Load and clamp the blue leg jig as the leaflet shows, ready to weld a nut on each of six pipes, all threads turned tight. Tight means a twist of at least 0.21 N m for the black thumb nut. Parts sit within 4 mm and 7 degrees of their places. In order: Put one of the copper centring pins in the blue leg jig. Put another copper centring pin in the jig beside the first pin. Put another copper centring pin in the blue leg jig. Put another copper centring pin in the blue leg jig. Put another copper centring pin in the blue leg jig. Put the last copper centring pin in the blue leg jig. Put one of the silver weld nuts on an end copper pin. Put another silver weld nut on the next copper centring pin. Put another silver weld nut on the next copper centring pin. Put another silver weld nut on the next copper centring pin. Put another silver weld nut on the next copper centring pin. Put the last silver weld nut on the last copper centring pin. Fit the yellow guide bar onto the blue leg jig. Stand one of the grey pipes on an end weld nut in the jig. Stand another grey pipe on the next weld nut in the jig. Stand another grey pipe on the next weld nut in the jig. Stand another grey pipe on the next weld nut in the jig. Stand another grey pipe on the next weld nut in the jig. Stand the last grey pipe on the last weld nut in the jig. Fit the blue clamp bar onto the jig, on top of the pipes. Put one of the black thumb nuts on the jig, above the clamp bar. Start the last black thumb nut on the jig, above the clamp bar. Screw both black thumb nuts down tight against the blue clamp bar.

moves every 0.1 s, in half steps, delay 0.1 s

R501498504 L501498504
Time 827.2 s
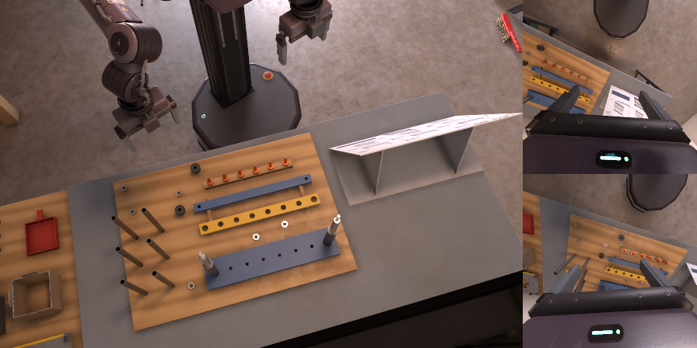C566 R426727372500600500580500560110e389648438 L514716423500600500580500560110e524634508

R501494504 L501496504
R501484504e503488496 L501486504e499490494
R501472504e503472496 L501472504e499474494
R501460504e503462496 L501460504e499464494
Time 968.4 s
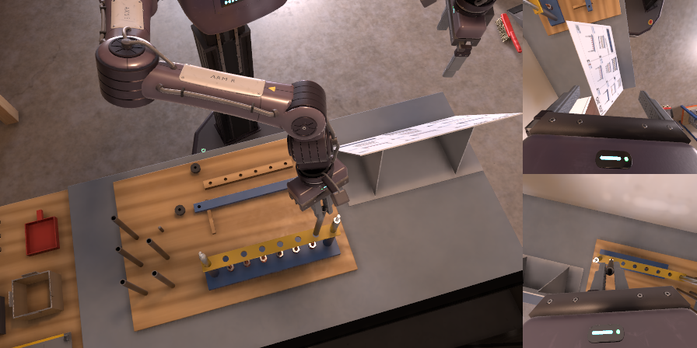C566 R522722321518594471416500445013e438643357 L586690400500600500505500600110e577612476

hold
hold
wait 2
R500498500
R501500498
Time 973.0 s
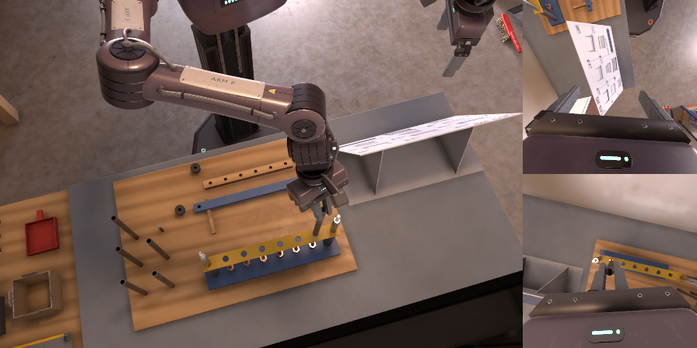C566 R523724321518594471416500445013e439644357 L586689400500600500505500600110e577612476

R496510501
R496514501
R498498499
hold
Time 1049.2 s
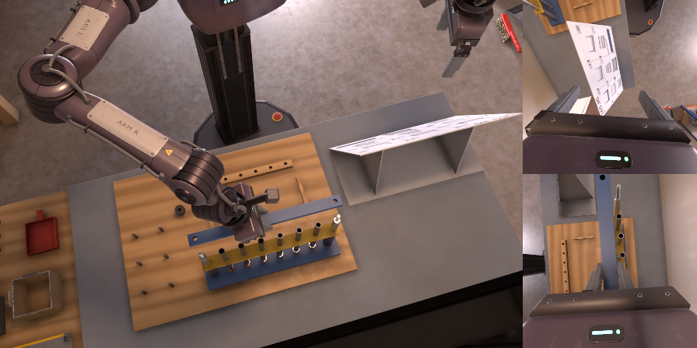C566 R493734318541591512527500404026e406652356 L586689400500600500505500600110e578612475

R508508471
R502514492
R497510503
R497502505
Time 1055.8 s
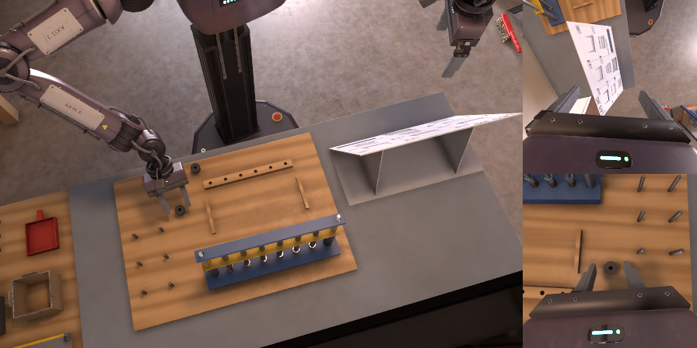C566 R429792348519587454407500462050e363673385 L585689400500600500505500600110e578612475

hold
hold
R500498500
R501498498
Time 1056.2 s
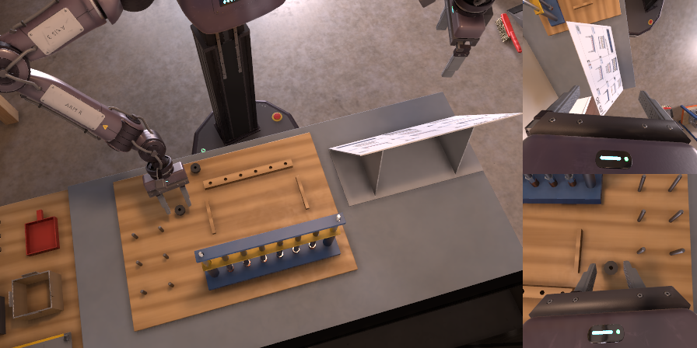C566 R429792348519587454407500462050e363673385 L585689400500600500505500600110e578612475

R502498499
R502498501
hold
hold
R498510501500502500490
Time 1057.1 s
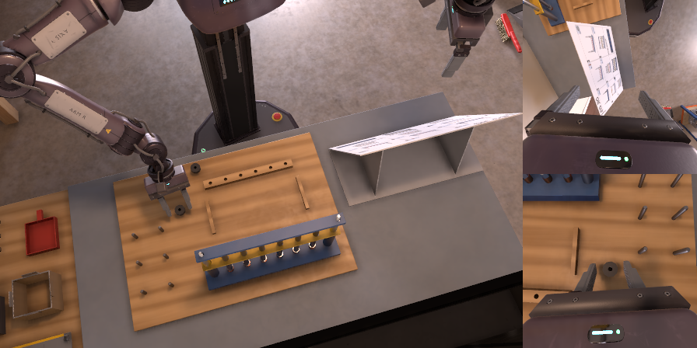C566 R429797347518587454407500463046e366677381 L585689400500600500505500600110e578612475

R499510502
hold
hold
R501498502500500500460
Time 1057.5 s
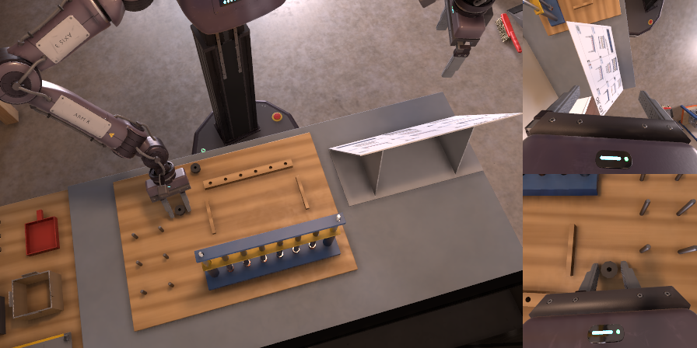C566 R428799347518587454407500463040e367678381 L585689400500600500505500600110e578612475

hold
R499500502
hold
hold
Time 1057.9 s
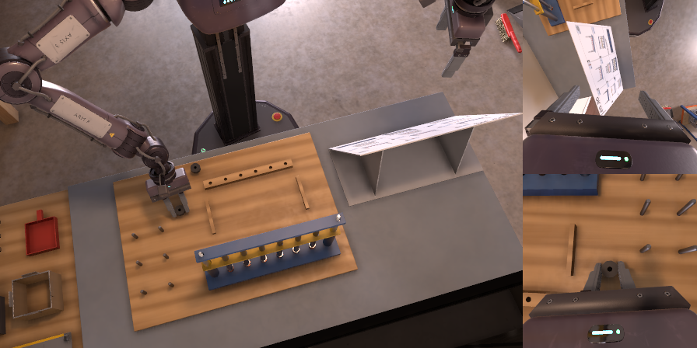C566 R429799347518587454407500463029e367678381 L585689400500600500505500600110e578612475

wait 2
R499484502
R501466502
R517442498498498499500
R537426493
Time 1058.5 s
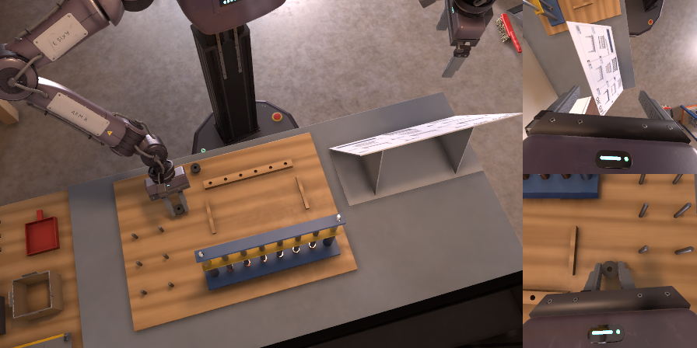C566 R429794347518587454407500463029e364674384 L585689400500600500505500600110e578612475

R559426489500498500500
R576432485
R586436482500496500500
R588436480
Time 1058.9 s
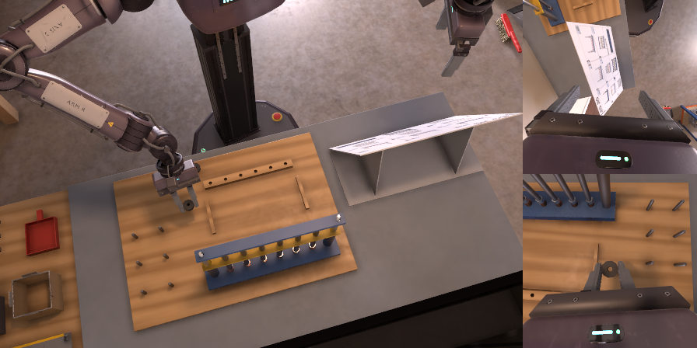C566 R443778344520586454408500461029e366673381 L585689400500600500505500600110e578612475

R587436484502496501500e555502442
R585436486
R585436484499496502500
R585440484
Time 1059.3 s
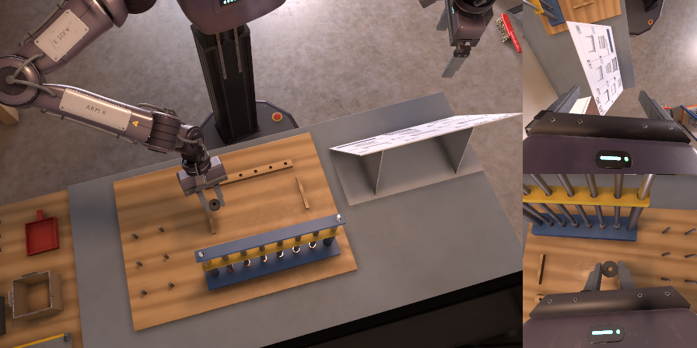C566 R463764340521587455409500458029e379673368 L585689400500600500505500600110e578612475

R588440482500498500500
R588442482500496500500
R590444483e591484456
R592446483500496500500e594482465
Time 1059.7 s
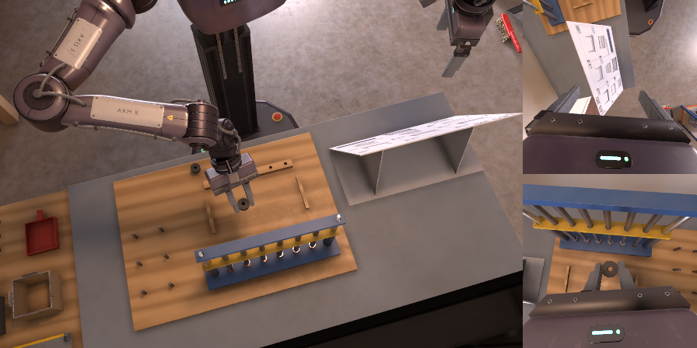C566 R483751335522586455410500456029e398671358 L586689400500600500505500600110e578612475

R592448483e591480471
R592450481500496500500
R594452482
R594452482498496499500
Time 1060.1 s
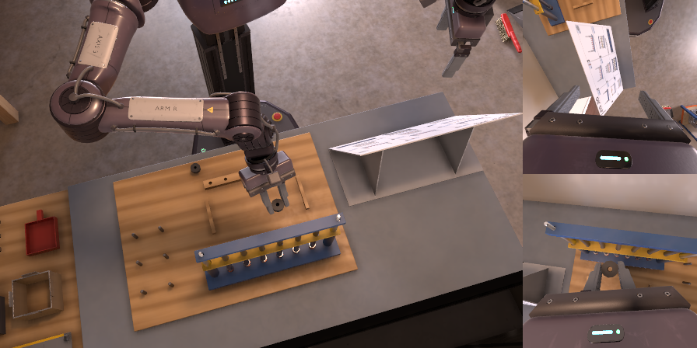C566 R504740330523587456412500453029e418667353 L586689400500600500505500600110e578612475

R593452479498496499500
R590454481500496500500
R585462484
R572476486499496498500
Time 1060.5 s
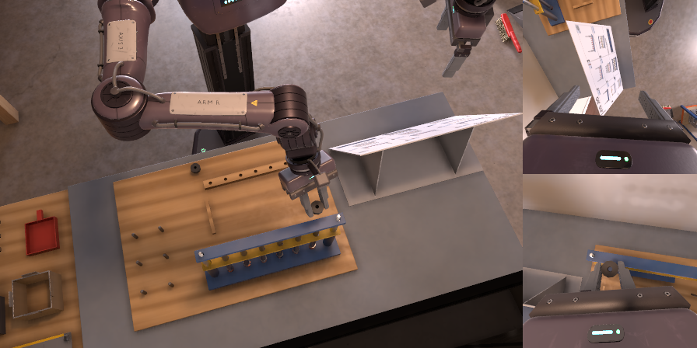C566 R523731326524587457413499451029e433663353 L586690400500600500505500600110e578612475

R539498492
R509516498
R494516500
R494506500
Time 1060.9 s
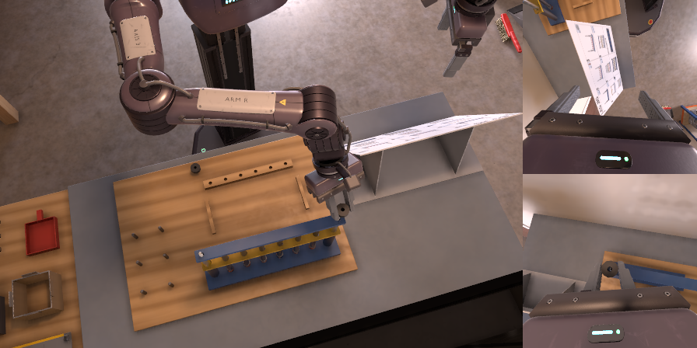C566 R534731324525587457414500450029e442663355 L586690400500600500505500600110e578612475

hold
hold
hold
hold
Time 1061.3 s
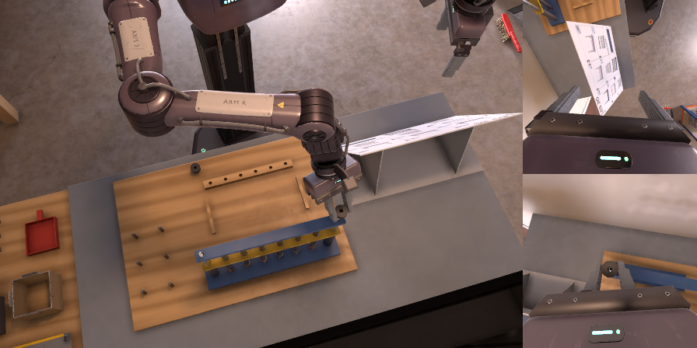C566 R533732324525586456414500450029e442663355 L586689400500600500505500600110e578612476

hold
hold
R493498502
R493498502
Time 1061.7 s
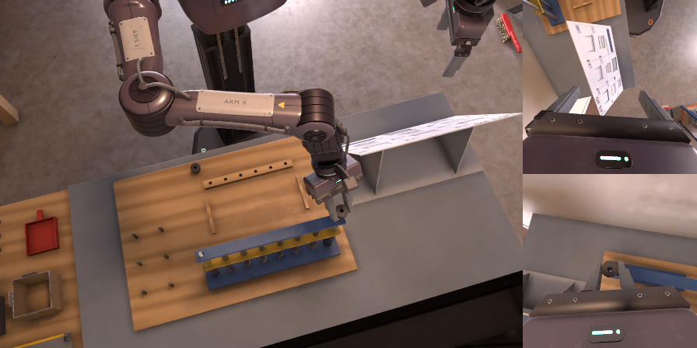C566 R533732324525586457414500449029e442663355 L586690400500600500505500600110e578612476

R493498502
hold
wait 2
R498500501
R498502501
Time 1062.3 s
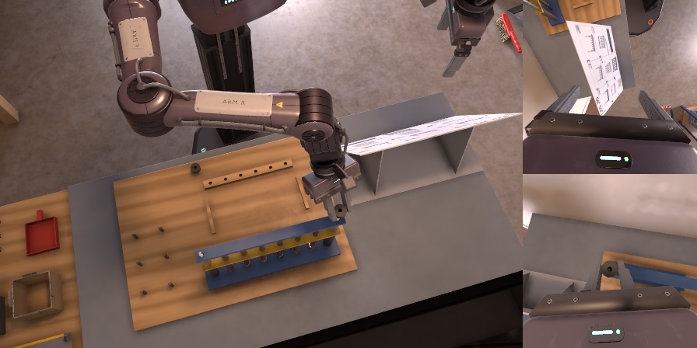C566 R533732324525586456414500450029e441664355 L586690400500600500505500600110e578612476

R498506501
R498508501
R498508499
R498508499
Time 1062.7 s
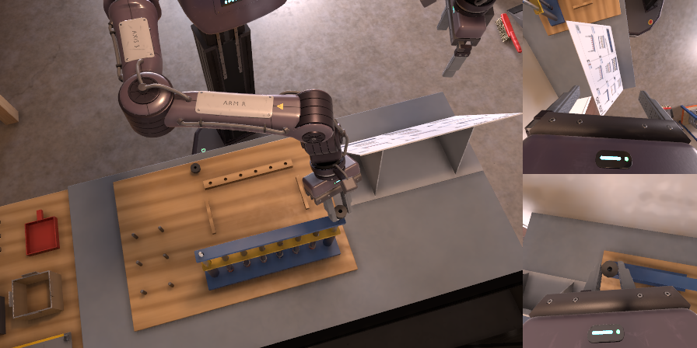C566 R533733324525586457414500449029e442664355 L586690400500600500505500600110e578612476

R498508501
R497508503
R496508501
R496508501
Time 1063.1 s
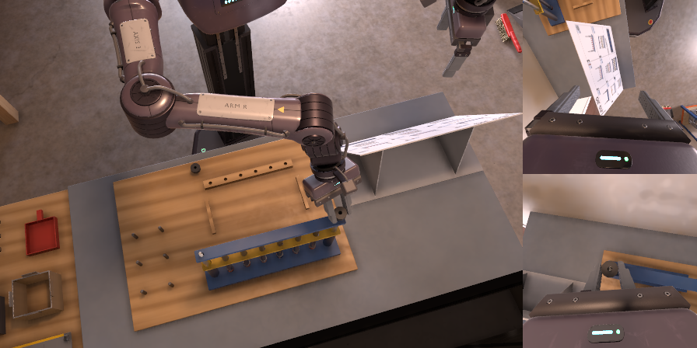C566 R533736324525586457414500449029e442666355 L586690400500600500505500600110e578612476

R496508501
R498508501
R498508501
R497506503500500500511
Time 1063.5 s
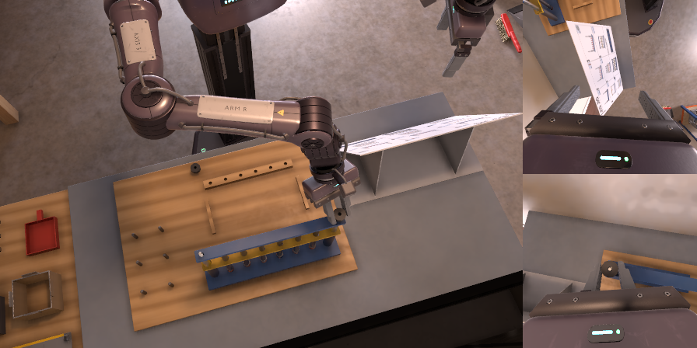C566 R533738324525586457414500450029e442667355 L586690400500600500505500600110e578612476

hold
hold
hold
hold
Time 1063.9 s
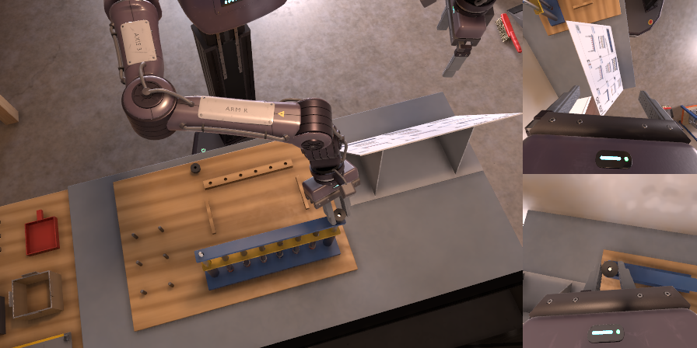C566 R533738324525586457414500450029e442667355 L586690400500600500505500600110e578612476

hold
hold
hold
R496486501
R493472502
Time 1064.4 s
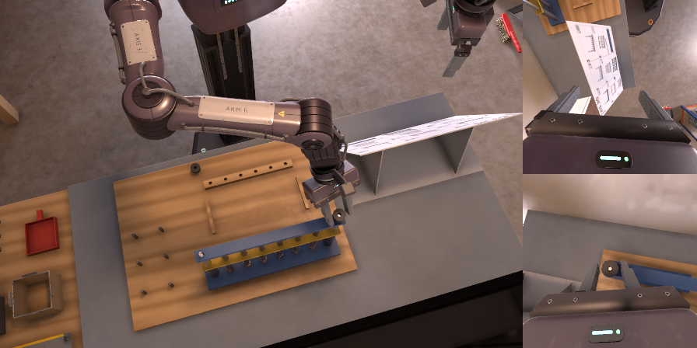C566 R533738324525586457414500450040e442666355 L586690400500600500505500600110e578612476

R479460517500496500500
R460456535500492500500
R444464545500488500500e447474490
R441476550500486500500e446464494
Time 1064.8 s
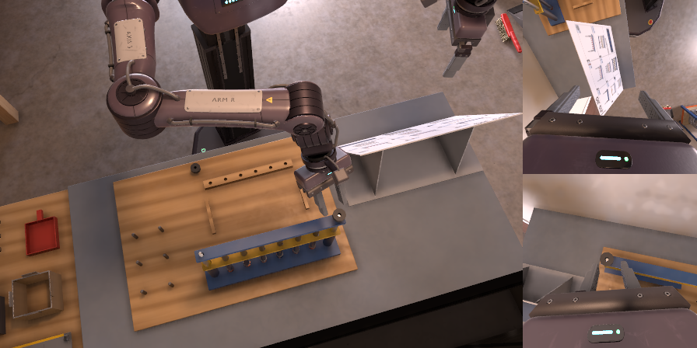C566 R526729331528586458417500445040e433662353 L586689400500600500505500600110e578611476

R454486539500490500500e457472499
R470494525502494501500e475490500
R487496511e490500499
hold
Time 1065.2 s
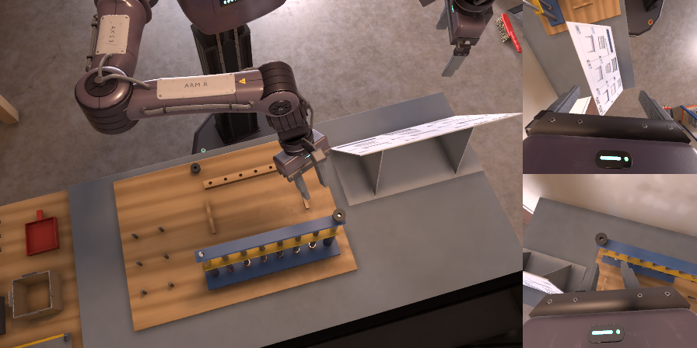C566 R519727336530586460420500440040e426658353 L585689400500600500505500600110e578612475

R498500501
hold
hold
hold
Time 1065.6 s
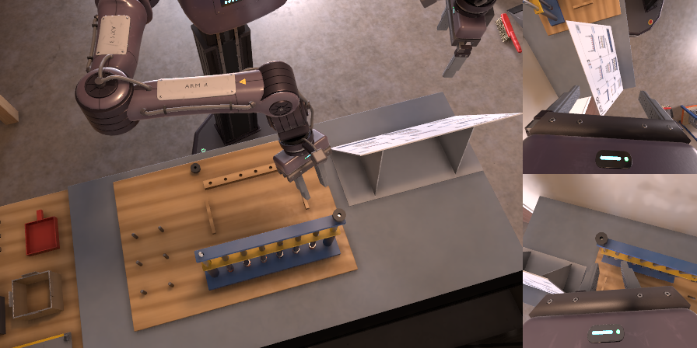C566 R519727336530587460420500440040e426658353 L586690400500600500505500600110e578612475

B500498495
B498491481
B496482464
B495476451
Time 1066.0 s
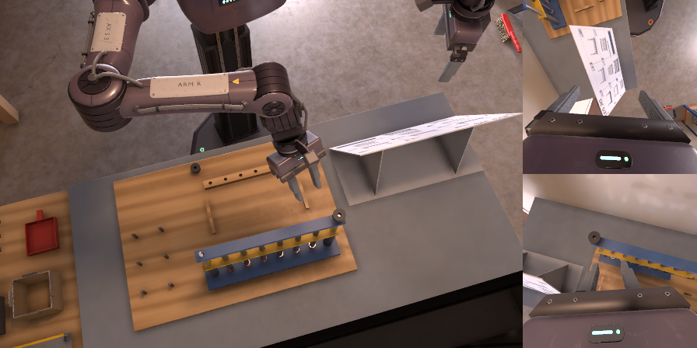C566 R509727333527587458417499445040e415658354 L580690393499600500511500599110e574612468

B495475447
B495477452
B497483465
B499492484
